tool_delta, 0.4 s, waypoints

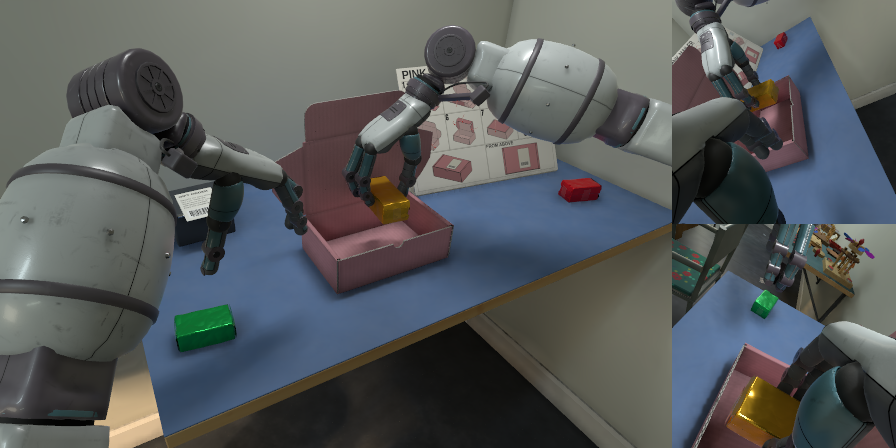R 87 399 728, 0 100 -1, -94 0 -33, 47, tips 22 23 153, 30 90 155, 6 91 155. L -111 365 522, 0 100 1, -74 1 -67, 119, tips 21 14 152, 29 -130 153, 6 -130 154. Base. Camera 541, 0 54 84, 100 0 0

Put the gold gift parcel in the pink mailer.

R497501552500500500485t501515498i500492499m500495499 L500500500500500500499t501499501i500500501m500500500 B500500500
